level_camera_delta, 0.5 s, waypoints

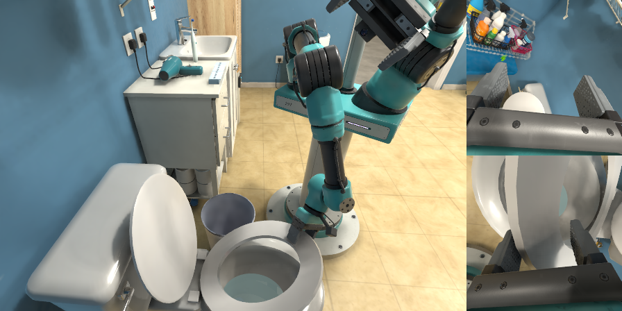R 209 744 500, -38 84 -40, -80 -51 -32, 68. L 174 69 359, -68 18 -71, -65 -60 47, 94. Camera 868, -1 61 79, 100 2 0

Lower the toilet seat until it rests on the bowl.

R520594497503495522503 L500500500
